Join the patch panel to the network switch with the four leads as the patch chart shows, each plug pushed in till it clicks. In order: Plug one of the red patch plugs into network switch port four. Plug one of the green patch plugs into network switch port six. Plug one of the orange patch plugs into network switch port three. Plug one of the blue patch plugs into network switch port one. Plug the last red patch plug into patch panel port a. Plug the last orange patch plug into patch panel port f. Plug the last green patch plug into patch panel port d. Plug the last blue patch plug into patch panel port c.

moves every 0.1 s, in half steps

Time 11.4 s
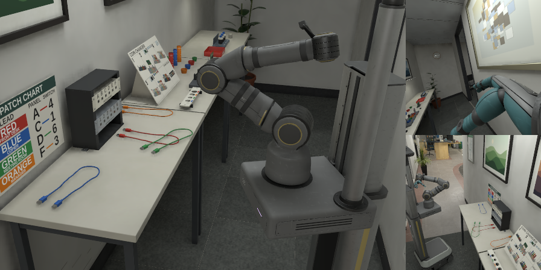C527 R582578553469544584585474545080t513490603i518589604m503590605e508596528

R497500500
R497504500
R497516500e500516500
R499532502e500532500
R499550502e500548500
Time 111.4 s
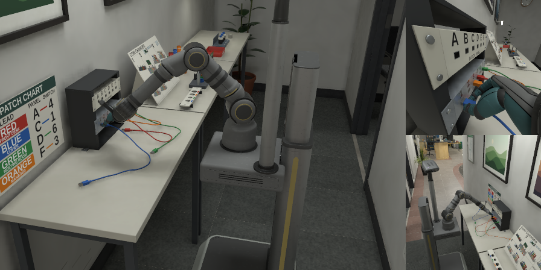C527 R402680626431571515521500598001t514530604i513550605m505538552e493602601

R484502498
R483502499
R480502499
R480502499
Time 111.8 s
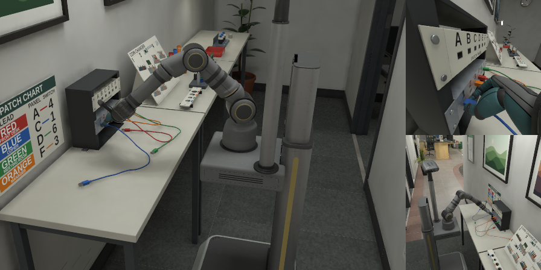C527 R401680627431571515522500598001t513531604i513551605m505538552e492603601

R480502499
hold
hold
hold
R492502501t505521491i504476489
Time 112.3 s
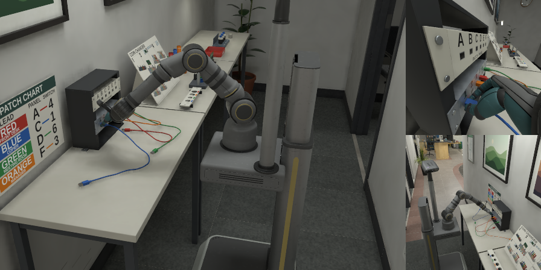C527 R400680626431571515522500598001t512531603i513551605m505538552e492603601

R499500502t502507498i501491498
Rt500499500i499500500
R500500503t500499500i499501500
R511500499t500498500i500501500
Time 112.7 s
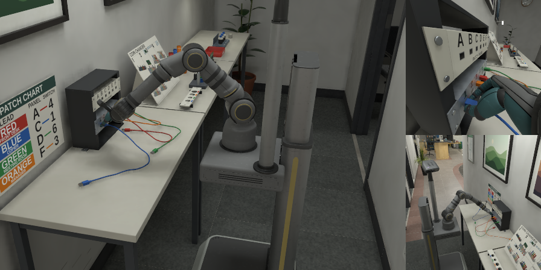C527 R400679626431570515521500598004t512529604i513554606m505538552e492603601

R525500497t500498500i500501500
R538500494t500494500i500504499m500500501
R541500494500502500500i500504499m500500502
R531500496i500502500m500499506
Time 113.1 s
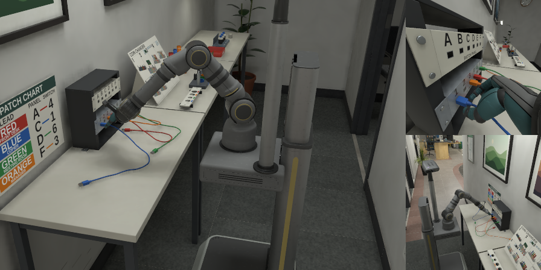C527 R406680625431570515521500598011t512524604i513557605m505538554e495600601

Rt501497500m500500505
Ri500499500m500500503
Rm500500502
R499500502m500500502
Rt500500501
Rm500500502
Rm500500502
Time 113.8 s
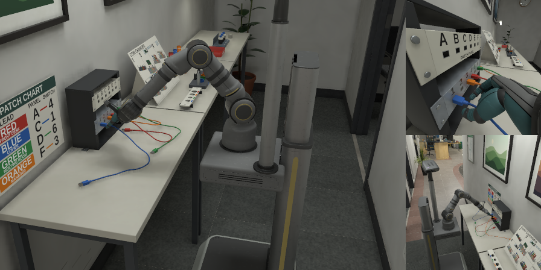C527 R407680625431571515522500598012t512522605i513557605m505537560e496599601

hold
R504496501t500498500i500502500m500500502
R520482498
R539464493
R569448491500496497500
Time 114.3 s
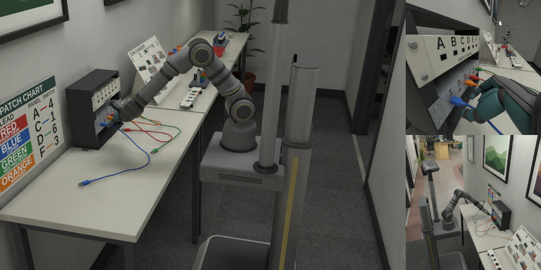C527 R410677625431570515522500598015t512520605i513558605m505537562e499597601

R592444494500492497500
R607458523499488494500
R606480556499488494500
R595504593501488493500
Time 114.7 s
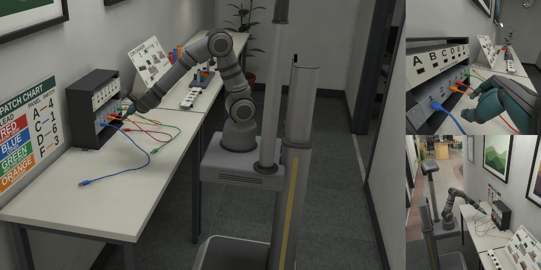C527 R426670627431572511516500599015t512520605i513559605m505537562e516589603

R574522610499488494500
R542538620499486494500
R512550624498486493500
R486562621501486493500
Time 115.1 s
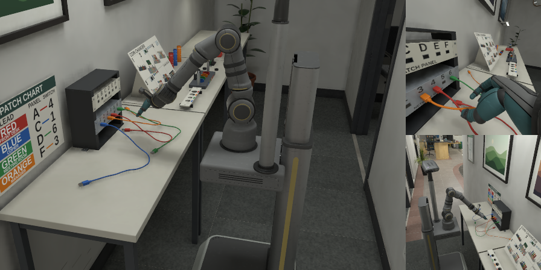C527 R435675646433574506508500600015t512520605i513559605m505537562e521587607

R471570610501488493500
R469578580499488494500
R474578549498490496500
R483556522
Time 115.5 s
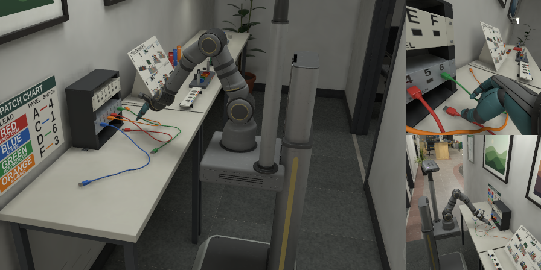C527 R431687661436577501501500600015t512520605i513559605m505537562e507592613

R491530508
R496508502
hold
hold
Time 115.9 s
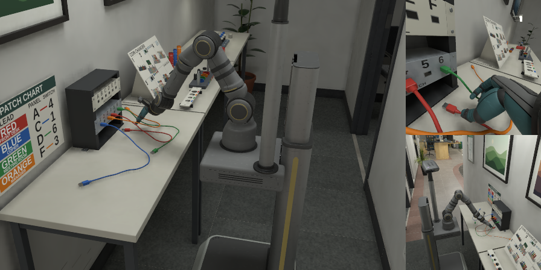C527 R430691661436577500500500600015t512520605i513558605m505537562e504594615

hold
hold
R477512500
R457526499503500500500
R443540498
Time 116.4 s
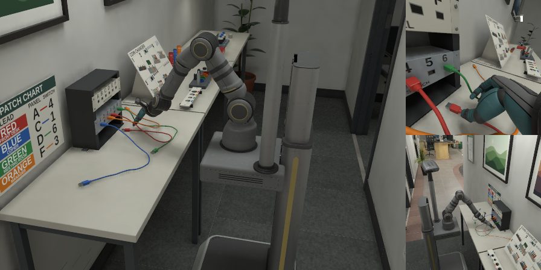C527 R426694661436577500500500600015t512520605i513558605m505537562e501596615

R447544499
R460542499500502500500
R472538500
R484526500
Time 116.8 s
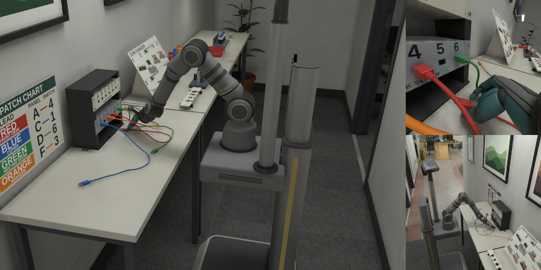C527 R419701661436577501501499600015t512520605i513559605m505537562e493602615

hold
hold
hold
hold
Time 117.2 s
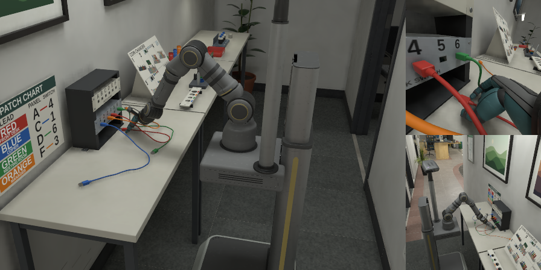C527 R419701661436577501501499600015t513520605i513559605m505537562e492604616

hold
Ri499500501
hold
Rt499500499
Rt499503500i500496500
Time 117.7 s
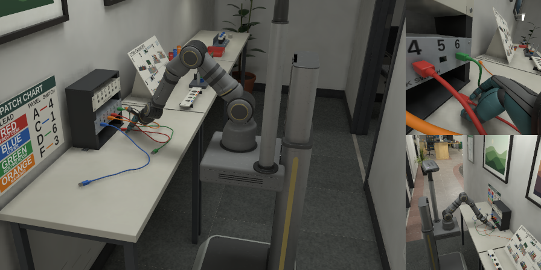C527 R419701661436577501501499600015t513520605i512559606m505537562e492604616

Rt500505500i501491499
Ri501491499
Rt500505500i501492499
R499502502t500505500i501494500
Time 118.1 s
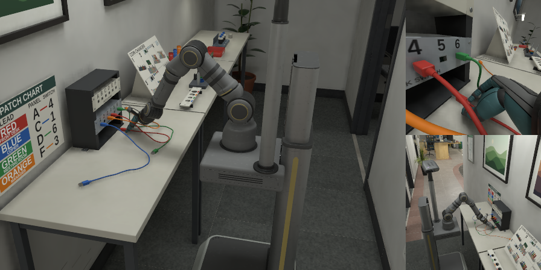C527 R419701661436577501501499600006t513524605i513550605m505537562e492604616

Rt499505500i500495500
Rt499505500i500495500
Rt499506499i501494499
Rt499507500i500499500
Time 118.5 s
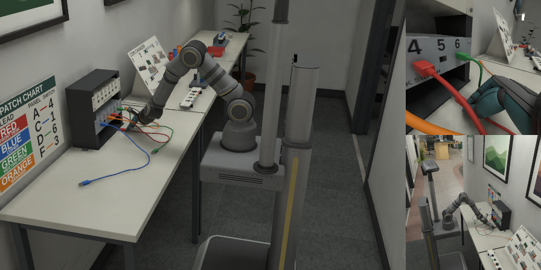C527 R419702661436577501501499600000t514528605i514545606m505537562e492604616

Rt499507498i501494498
Rt500513495i502487495m500500498
Rt501519492i504480491m500500497
hold
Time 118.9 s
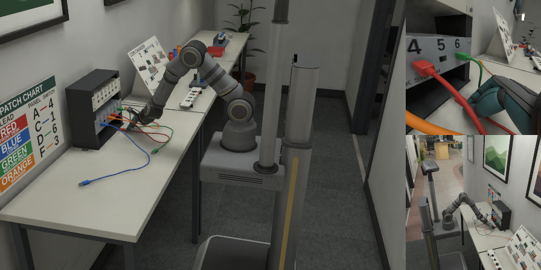C527 R419702661436577501501499600000t514530605i514544606m505537561e492604616

Rm500500497
Rt500515495i503486494
Rt499509497i501491497m500500497
hold
hold
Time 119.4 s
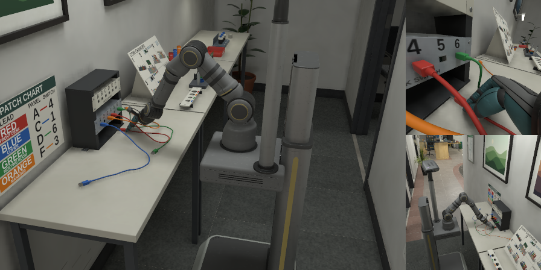C527 R419702661436577501501499600000t514530605i514544606m506537557e492604616

hold
Rt499509497i501493497m500500501
Rt499503499i500500499m500500502
Rt499495499i499510500m500500505
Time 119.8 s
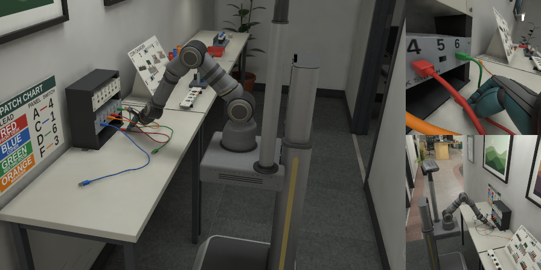C527 R419702661436577501501499600000t514529605i514544606m506537557e492604616

Rt499491500i499514500
Rt498490500i499514500m500500502
Rt498490500i499512499m500500502
Ri499508499
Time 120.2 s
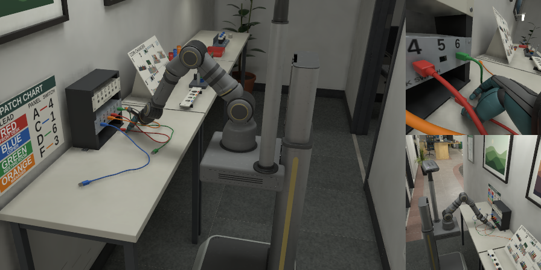C527 R419702661436577501501499600013t513522604i513559605m506537561e492604616

Rt499494500
Rt498496500i500502500
hold
Ri500499500
Ri500498501
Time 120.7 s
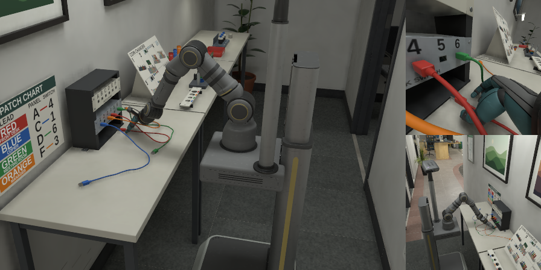C527 R419702661436577501501499600019t513518604i512563605m506537562e492604616

Rt498499501i500497501
Ri501497501
Rt499502500i501497500
Rt500511498i501490498m500500498
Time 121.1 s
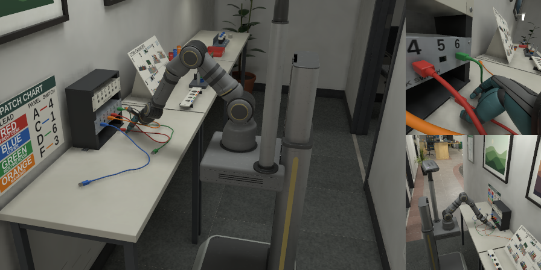C527 R419702661436577501501499600017t513519605i513559605m506537562e492604616

Rt501517496i502484496m500500497
Rt499500500i499501500m499500500
hold
Rt499491502m500500502
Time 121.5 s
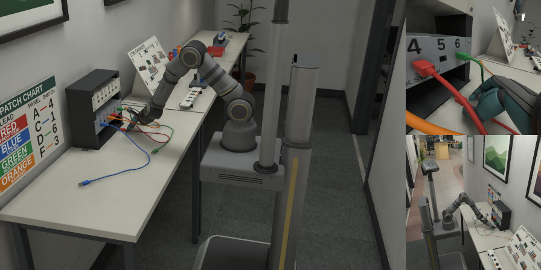C527 R419702661436577501501499600010t513524604i513556605m505537562e492604616

Rt499494501
R507494501t499495501
R521480499i500502501
R536466500t499496500i500501500
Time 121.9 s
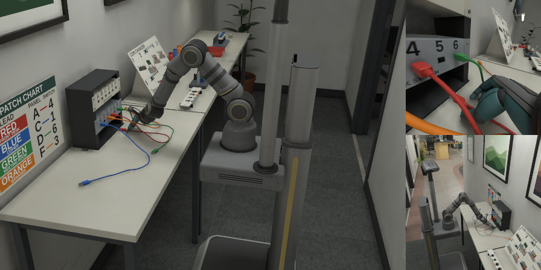C527 R421700661436577501501499600017t513519605i512559606m505537562e493603616

R543456501t499500500
R543456501t500502500
R541458499
R533468500
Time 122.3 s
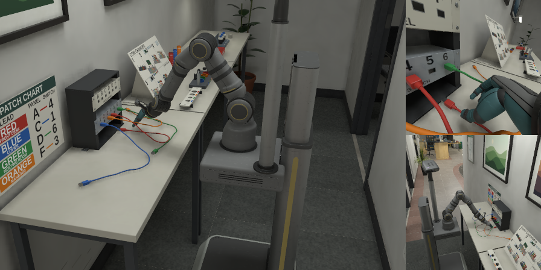C527 R428693661436577501501499600015t512520605i513559605m505537562e501597614

R520480501
hold
hold
hold
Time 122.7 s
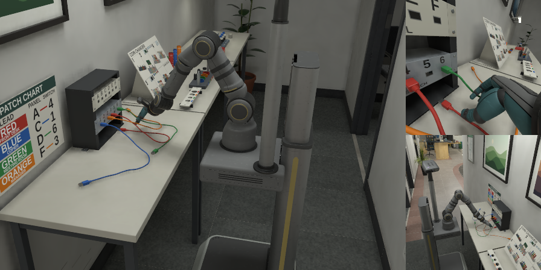C527 R429691661436577501501499600015t513520605i513559605m505537562e504595614

hold
R487514494500508500500
R476528489499518502500
R464538484499522502500
R460538486499522502500
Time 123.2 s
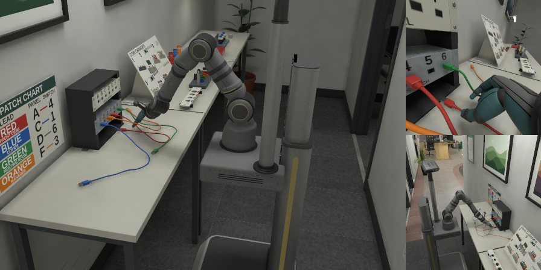C527 R426695660436576506508500600015t513520605i513559605m505537562e499597613

R459532493498516499500
R460526502
R461520510
R464516513
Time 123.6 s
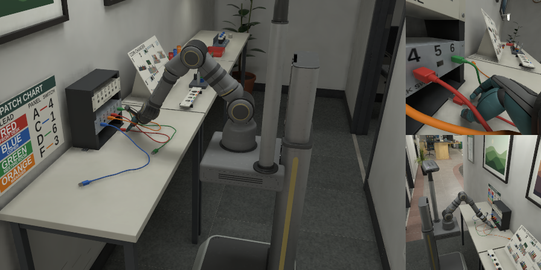C527 R420700659437577510515500599015t513520605i513559605m505537562e492603612

R466514514
R469512514
hold
R489502507
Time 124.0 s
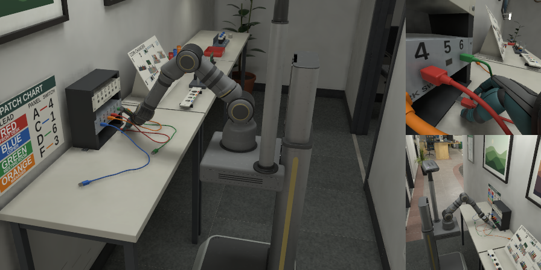C527 R414702661437577509515500599015t513520605i513559605m505537562e488607613

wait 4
Rt499500499
hold
hold
Rt499500500i500500501
hold
hold
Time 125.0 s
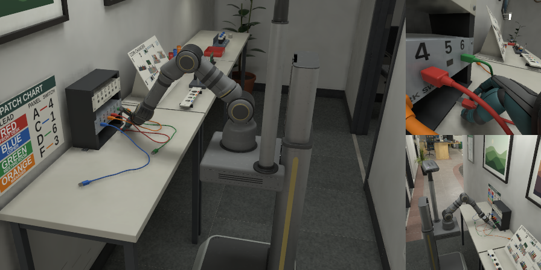C527 R414701662437577510515500599015t513520604i513558606m505537562e488607613

hold
hold
Ri500501500
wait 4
Rt499500501
hold
Ri499502499
hold
Rt499499500
hold
hold
